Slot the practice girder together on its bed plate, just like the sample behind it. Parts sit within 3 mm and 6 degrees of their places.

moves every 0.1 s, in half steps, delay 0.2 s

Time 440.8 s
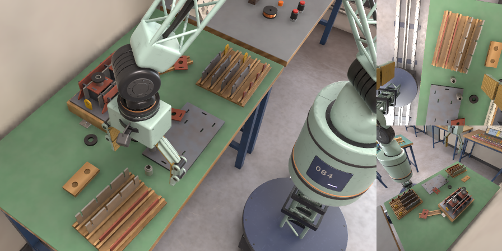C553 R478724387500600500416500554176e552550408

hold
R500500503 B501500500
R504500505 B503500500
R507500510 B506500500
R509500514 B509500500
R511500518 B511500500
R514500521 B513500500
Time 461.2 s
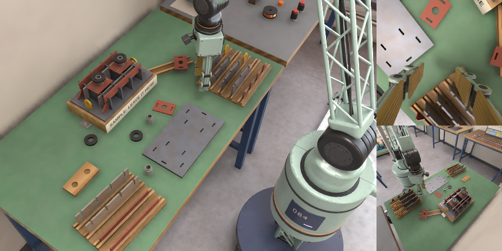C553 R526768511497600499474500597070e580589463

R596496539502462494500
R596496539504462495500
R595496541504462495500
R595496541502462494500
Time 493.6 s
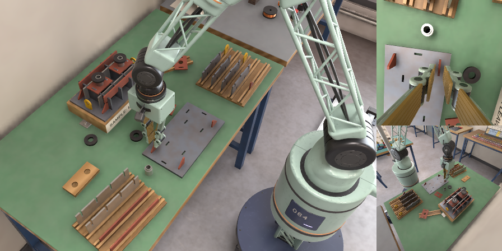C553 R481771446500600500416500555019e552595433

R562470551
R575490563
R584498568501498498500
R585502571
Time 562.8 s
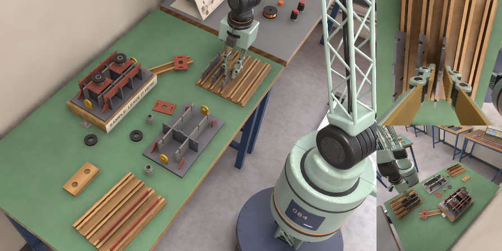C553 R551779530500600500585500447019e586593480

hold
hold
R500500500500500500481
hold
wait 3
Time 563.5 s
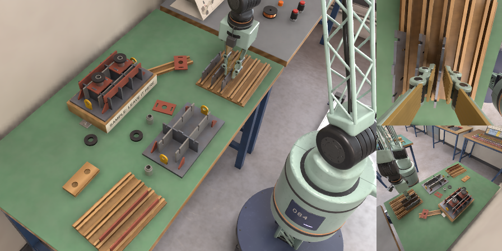C553 R551779530500600500585500447013e586593480

hold
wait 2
R500490500
R498476499
R498452496500498500500
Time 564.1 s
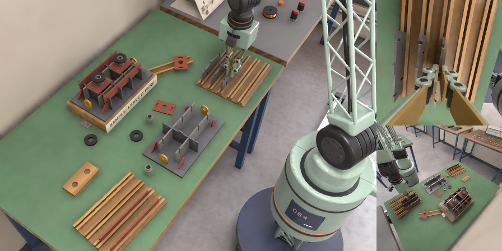C553 R551779530500600500585500447005e586593480

R494434491500494500500
R485422474500482500500
R471426456500470500500
R458448436500458500500
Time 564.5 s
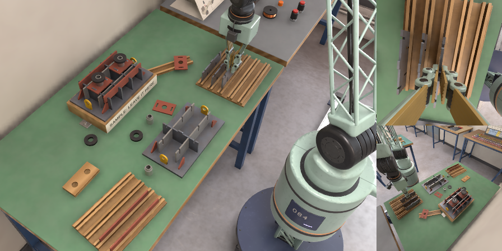C553 R551769529499600500587501450005e592588469

R450472423498448499500
R445488414497442500500
R443490410496438502500
R442490407496438502500
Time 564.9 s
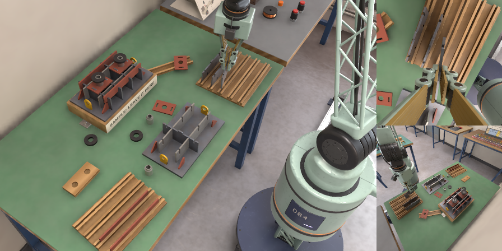C553 R542759515501600502598499481005e592584456

R442492407494438501500
R442492407493438502500
R442492407493436502500
R442492407495436504500
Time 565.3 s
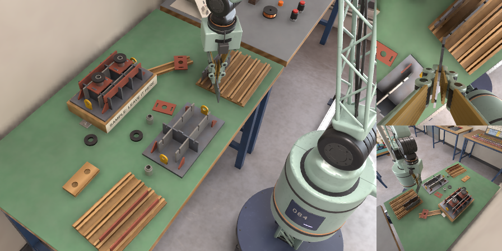C553 R528757493501600502595498531005e589583447

R441492409495438504500
R448498416493444502500
R454506428494452501500
R466518445494464501500
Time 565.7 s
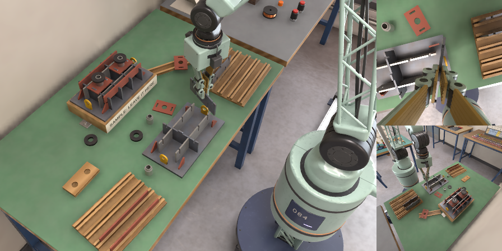C553 R517756477501600503576498565005e586583439

R475524459496474502500
R485524476495482504500
R491516486496490502500
R496506495
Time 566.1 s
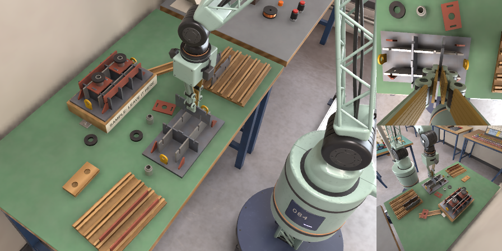C553 R510760466500600501556499583005e580584438

hold
hold
R500504500499500502500
R500510500
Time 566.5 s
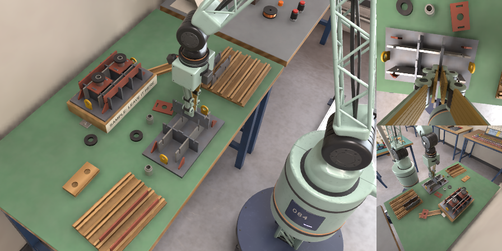C553 R510761465500600500555500583005e579584439

R500516500499500502500
R500516500
R500520500
R500522500
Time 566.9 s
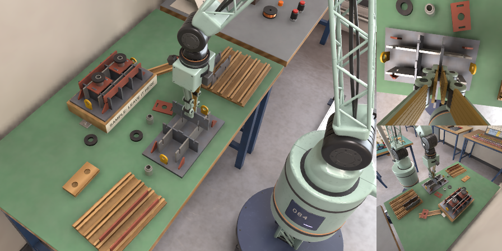C553 R510764465499600499555501583005e577585440

R500524500
R502520501
R500518500
R500516500
